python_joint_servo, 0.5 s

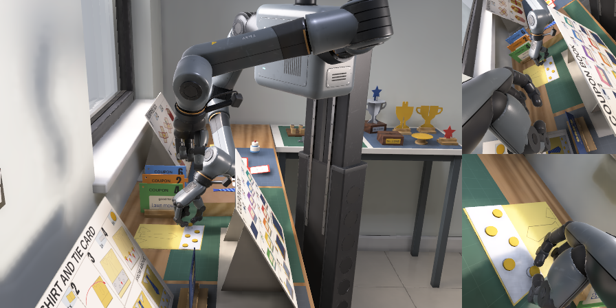R joints 2 40 -68 99 -25 -59 95, 371 -130 12, -1 0 -100, 99 -15 -1, 4, tips 17 29 108, 25 55 110, 6 45 65, -13 41 58. L joints 85 69 -90 99 124 -67 -76, 540 205 334, 8 19 -98, 37 91 21, 10, tips 17 -28 107, 26 -65 109, 6 -44 74, -13 -40 67. Torso joints 830. Base. Camera 1070 1074 717, -55 -77 -32, -82 58 1
right.servo_j([0.027, 0.696, -1.192, 1.724, -0.432, -1.031, 1.658])
right.gripper.move(0.004)
right.move_thumb(0.017, 0.029, 0.108)
right.move_index(0.025, 0.055, 0.110)
right.move_middle(0.006, 0.045, 0.065)
right.move_ring(-0.013, 0.041, 0.058)
left.servo_j([1.485, 1.210, -1.566, 1.725, 2.161, -1.163, -1.321])
left.gripper.move(0.010)
left.move_thumb(0.017, -0.028, 0.107)
left.move_index(0.026, -0.065, 0.109)
left.move_middle(0.006, -0.044, 0.074)
left.move_ring(-0.013, -0.040, 0.067)
torso.move(0.830)
base.move(0.000, 0.000, 0.000)

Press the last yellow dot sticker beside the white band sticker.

right.servo_j([0.043, 0.677, -1.211, 1.662, -0.445, -1.005, 1.700])
right.gripper.move(0.006)
right.move_thumb(0.017, 0.028, 0.108)
right.move_index(0.025, 0.057, 0.109)
left.servo_j([1.485, 1.204, -1.565, 1.715, 2.163, -1.166, -1.324])
left.gripper.move(0.011)
left.move_thumb(0.018, -0.027, 0.107)
left.move_index(0.026, -0.066, 0.109)
